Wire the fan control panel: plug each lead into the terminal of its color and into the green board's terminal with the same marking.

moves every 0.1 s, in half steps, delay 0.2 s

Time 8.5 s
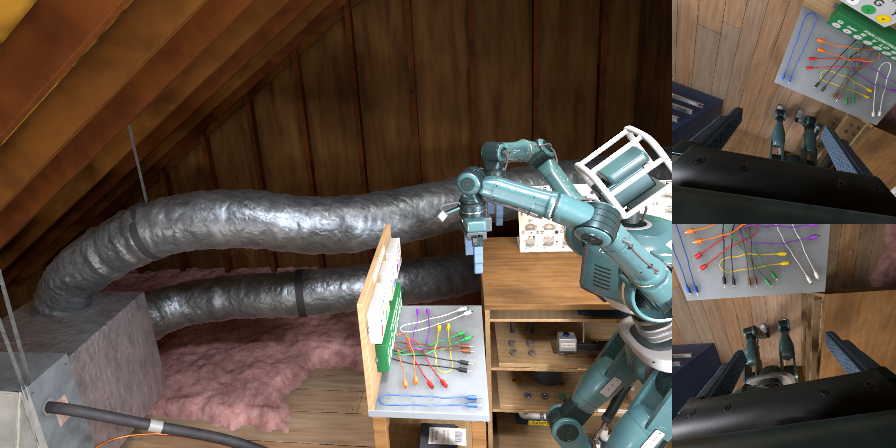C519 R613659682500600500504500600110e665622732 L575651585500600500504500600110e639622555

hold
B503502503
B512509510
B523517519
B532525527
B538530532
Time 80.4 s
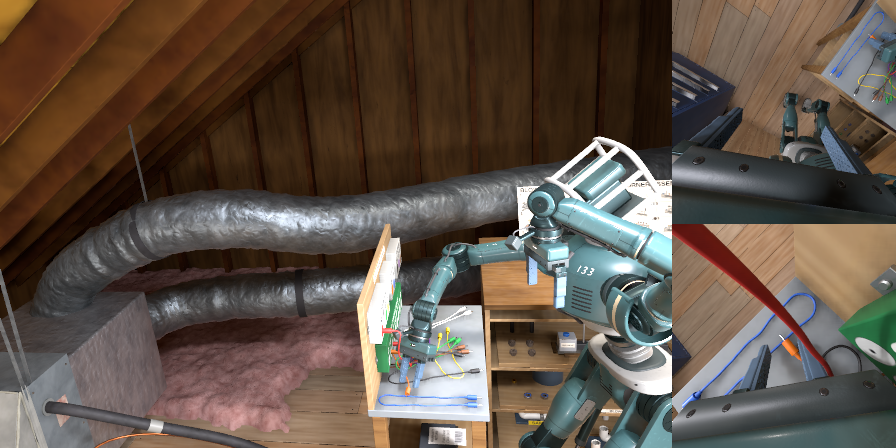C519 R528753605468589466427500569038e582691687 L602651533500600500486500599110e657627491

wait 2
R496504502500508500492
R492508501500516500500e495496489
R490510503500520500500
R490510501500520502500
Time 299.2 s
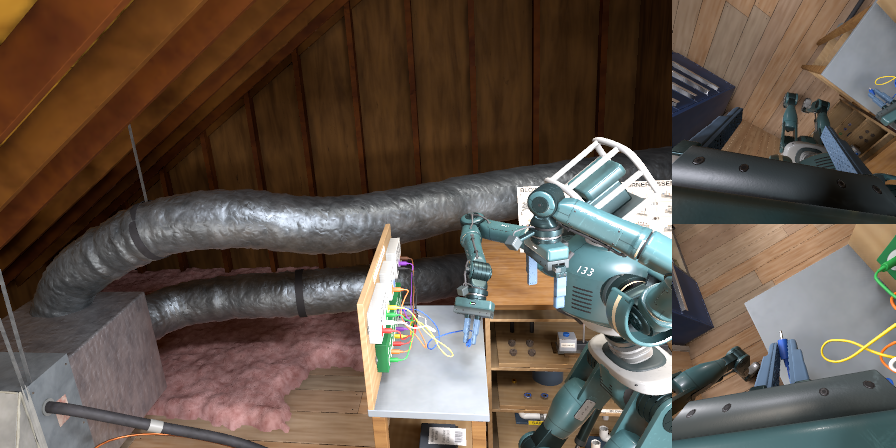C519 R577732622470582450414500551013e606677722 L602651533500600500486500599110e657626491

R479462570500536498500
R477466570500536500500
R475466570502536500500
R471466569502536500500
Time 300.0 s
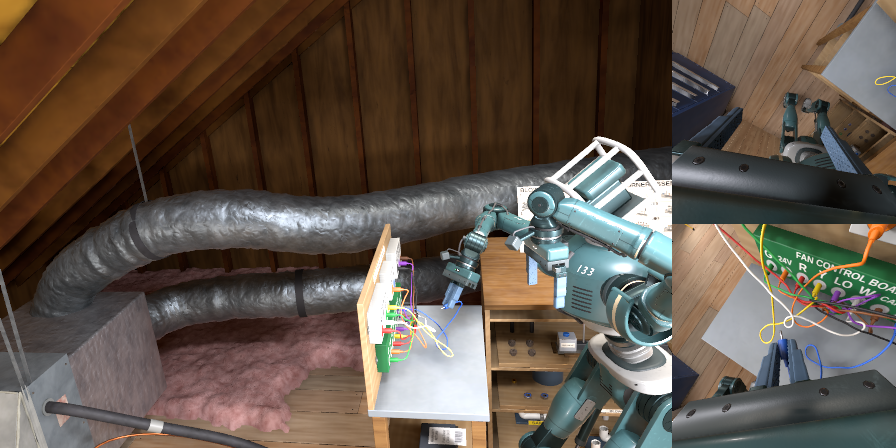C519 R567716652449582473453500589013e628675734 L602651533500600500486500599110e657626491

R454470559500536500500
R446472555500536500500
R441478548500536498500
R438484538500536498500e460480482
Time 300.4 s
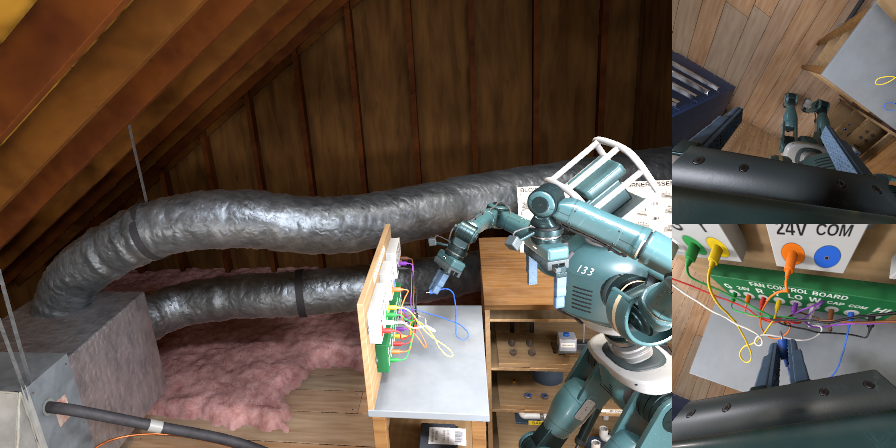C519 R557709666444582488479500598013e629675734 L602651533500600500486500599110e657626491

R439488528502536500500
R448494519502530502500
R459502510500524500500
R473502507500516500500
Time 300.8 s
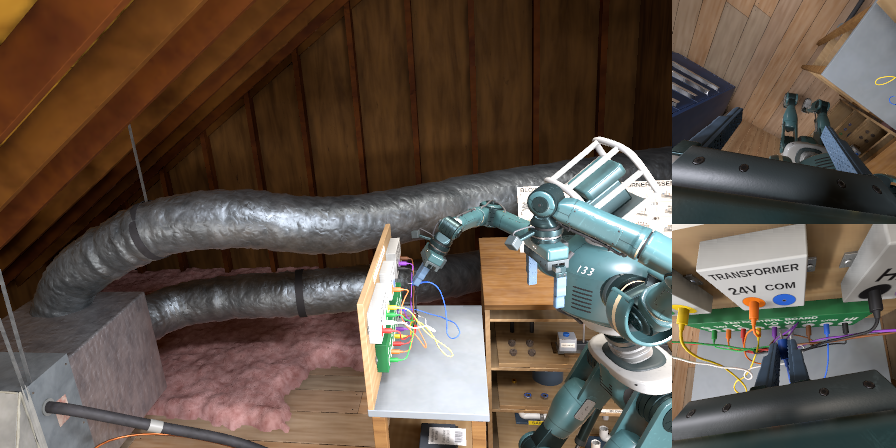C519 R544705675444582503506500600013e621671731 L602651533500600500486500599110e657626491

R486500503500508500500
R494500501
R496502502500502500500
hold
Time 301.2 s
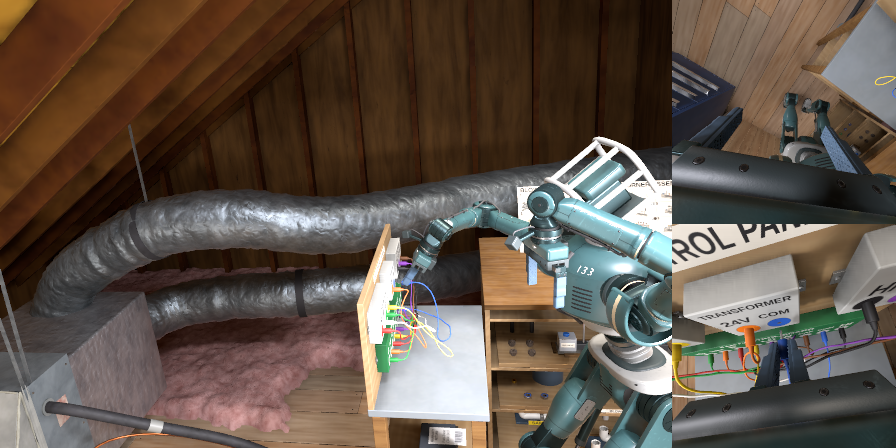C519 R538705677444582511519500598013e615670728 L602651533500600500486500599110e657626491

hold
hold
hold
hold
hold
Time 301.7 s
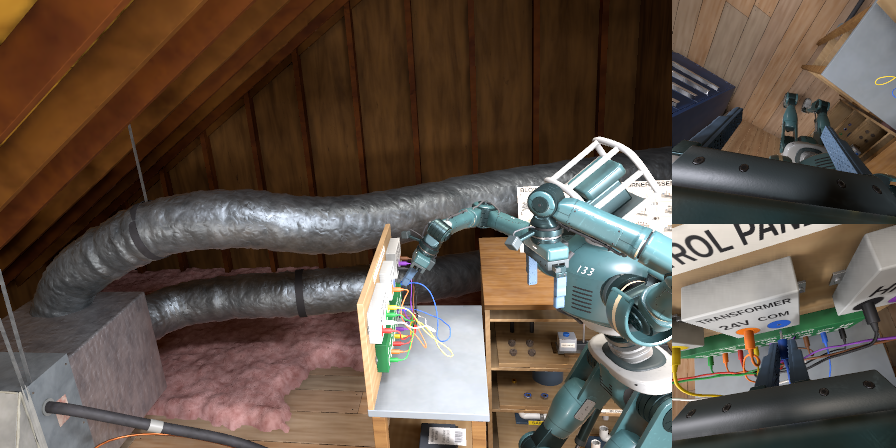C519 R537705677444582511520500598013e615670727 L602651533500600500486500599110e657626491

hold
R498498500
R494498499
R490498499
R490500501
R490500503
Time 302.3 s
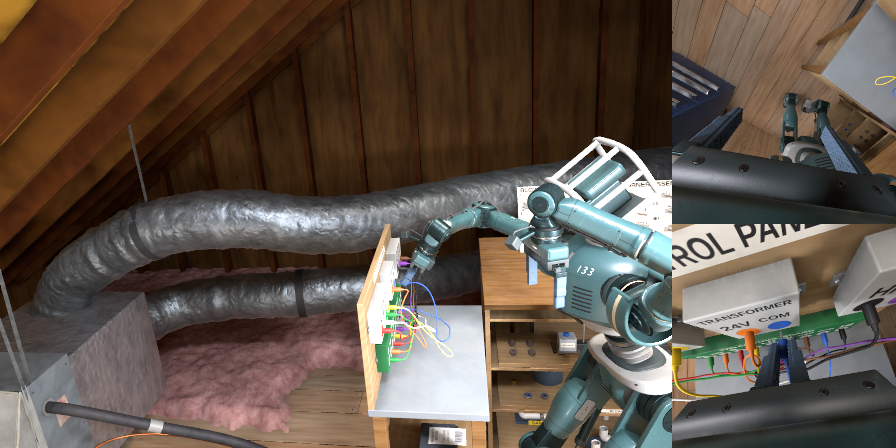C519 R536705677444582511520500598013e614670727 L602651533500600500486500599110e657626491

R490500503
R490500503
R486498503
R486498503
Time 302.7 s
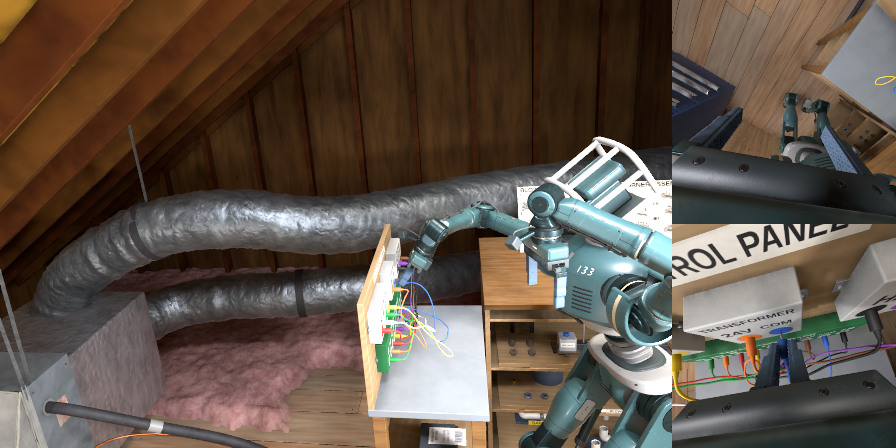C519 R534705677445583511520500598013e613670726 L602651533500600500486500599110e657626491

R486498501
R486498503
R482498502
R480498502
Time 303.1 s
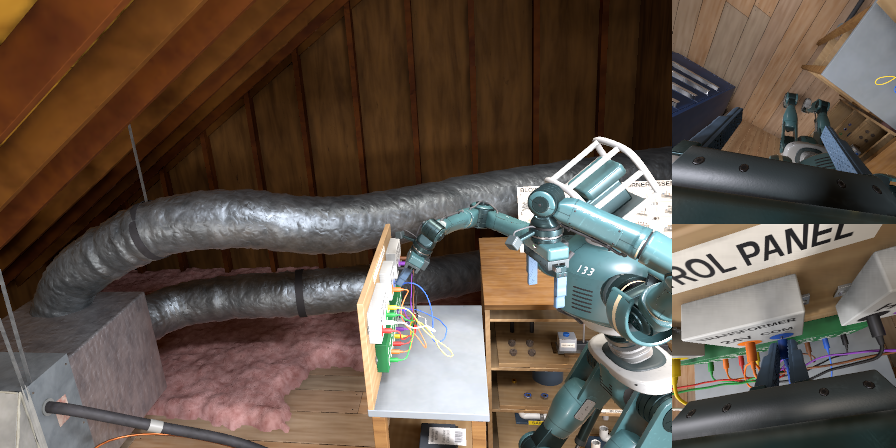C519 R532705678445583511520500598013e612670726 L602651533499600500486500599110e657626491

R479498504
R477498504
R471498505
R467498507
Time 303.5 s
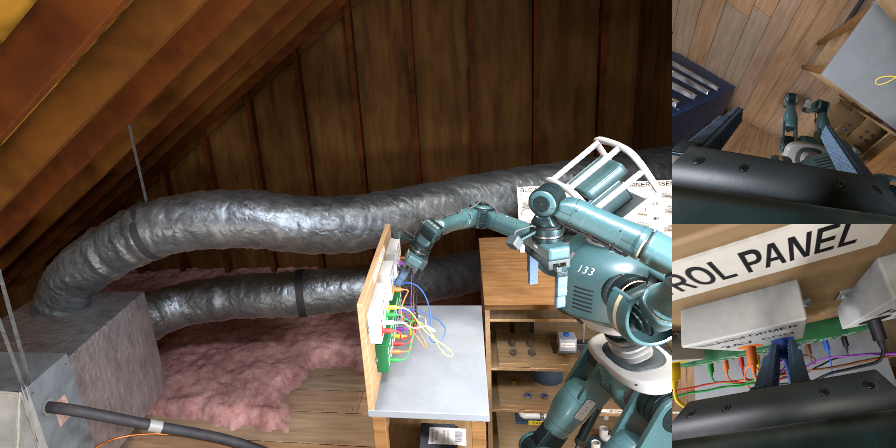C519 R531705678446583511520500598013e611669725 L603651533499600500486500599110e657626491

R494504499500500500500
hold
R494504499
hold
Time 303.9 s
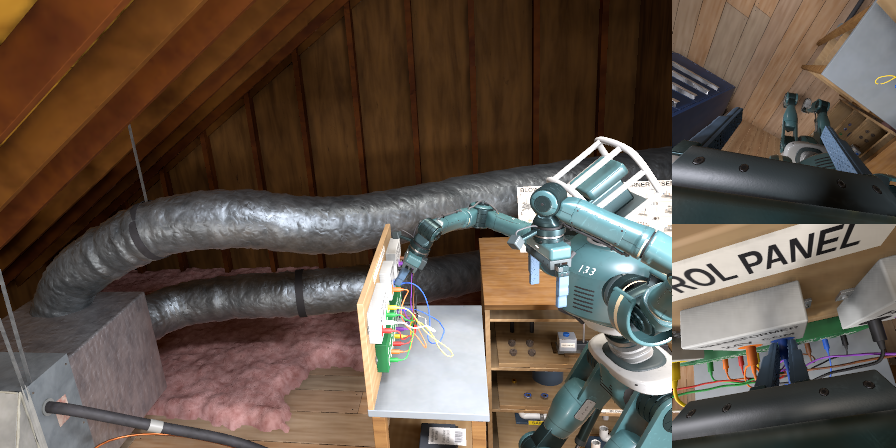C519 R531705678448584511520499598013e611669725 L603651532499600500486500599110e657626491

hold
hold
R496504500
R500504498
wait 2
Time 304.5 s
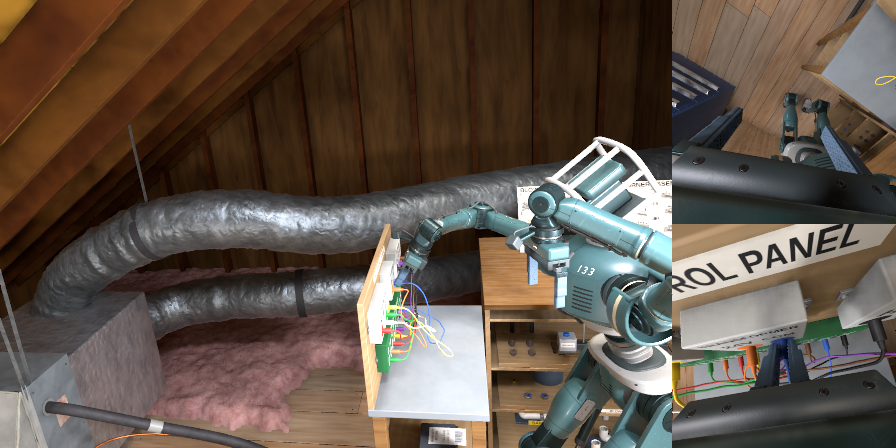C519 R531705678447584511520499598013e611670725 L602651533499600500486500599110e657626491

hold
R500504498500500498512
hold
hold
hold
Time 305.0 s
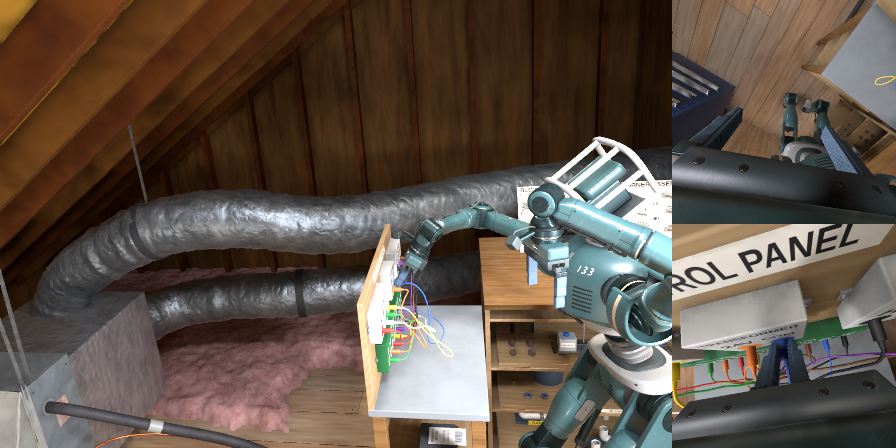C519 R531705678447584512520499598013e611670725 L602651533500600500486500599110e657626491

R506494501498500498520
R516484498498500496500
R539472494497498492500
R569466491497498486500
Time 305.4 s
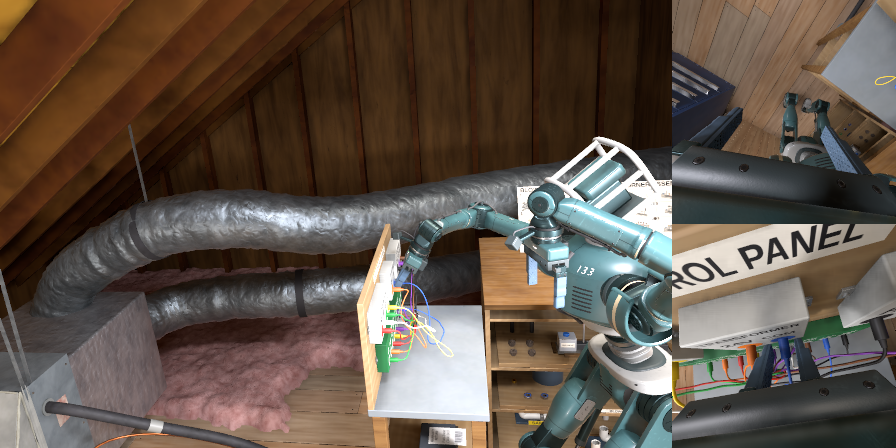C519 R532706678448584511520499598033e611670725 L602651533500600500486500599110e657626491

R594470490498500484500
R604482489496500483500
R606494489496500483500
R606502491496500481500
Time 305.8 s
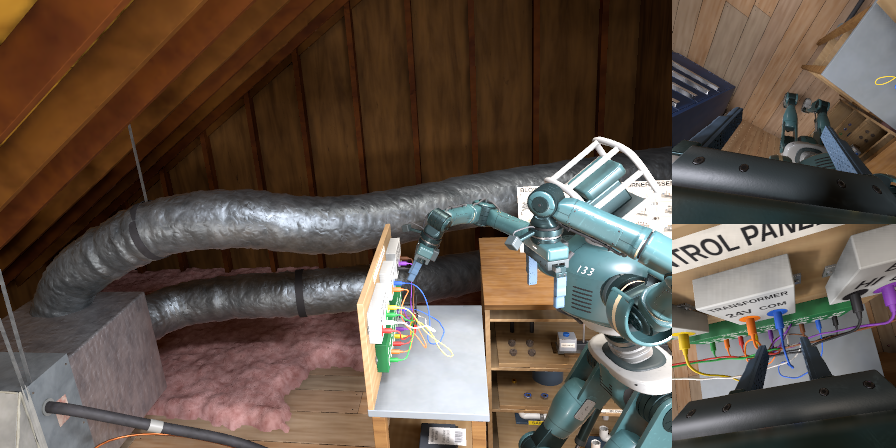C519 R545699676455589509520499598045e615668727 L602651533500600500486500599110e657626491

R599506492496500481500
R589508493496500481500e531500513
R569510493498500484500
R547508495499500488500
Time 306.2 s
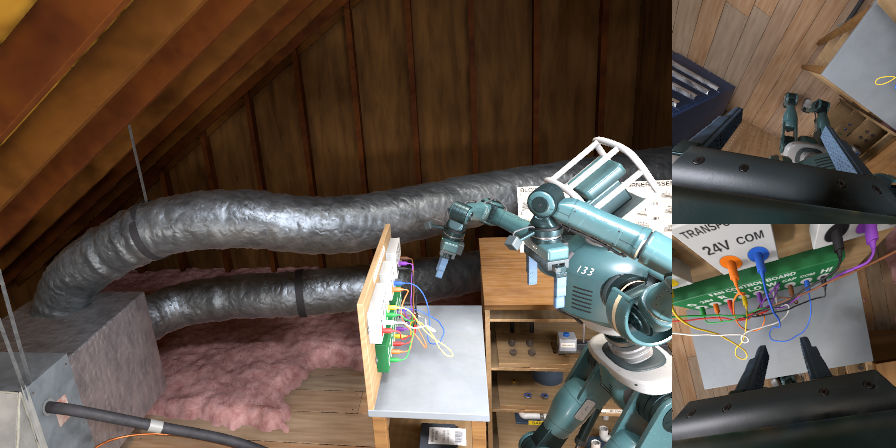C519 R568699674466594506519500598045e623670731 L602651533500600500486500599110e657626491

R524504499499500492500
R510502499
R502500500
hold
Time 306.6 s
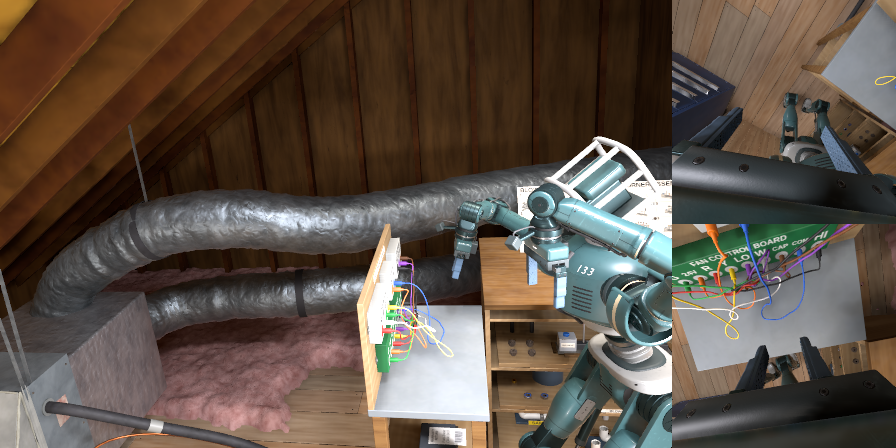C519 R579700673474597505519500598045e626670733 L602651533500600500486500599110e657626491

hold
hold
hold
hold
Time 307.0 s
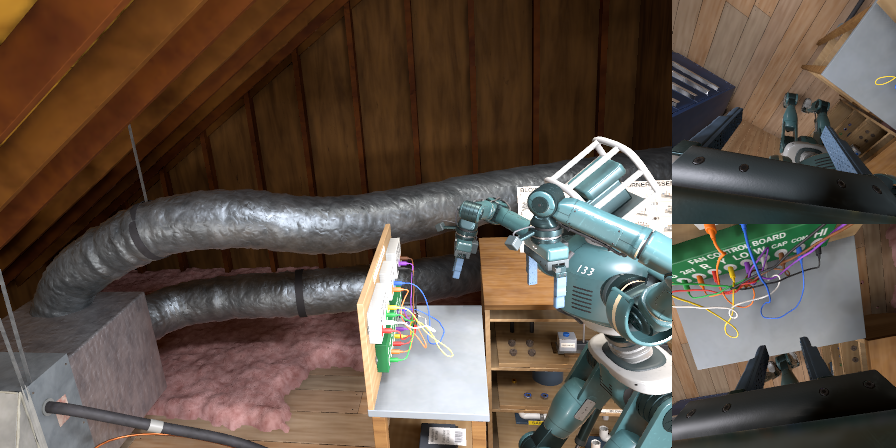C519 R579700673475597505519500598045e626670733 L602651533500600500486500599110e657626491

hold
hold
hold
hold
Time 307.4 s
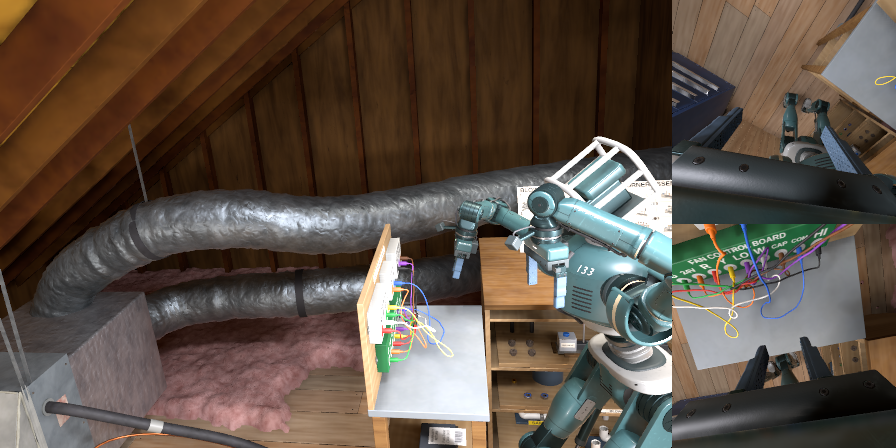C519 R579700673475597505519500598045e626670733 L602651533500600500486500599110e657626491

hold
hold
hold
hold
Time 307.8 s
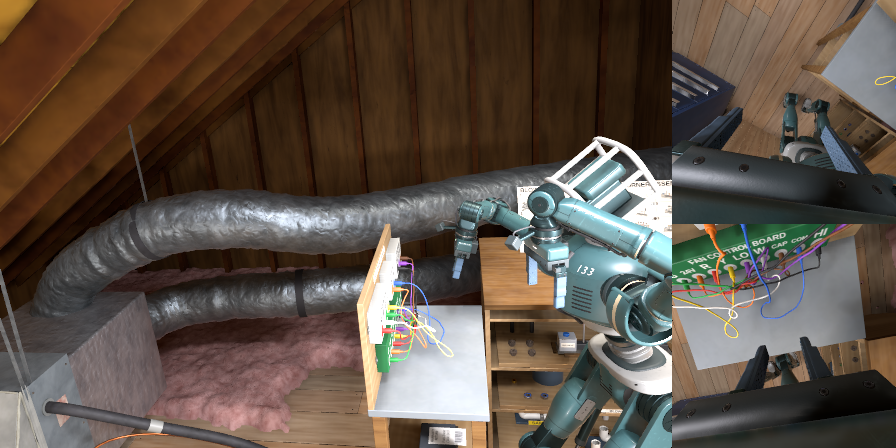C519 R579700673475597505519500598045e626670733 L602651533500600500486500599110e657626491

done
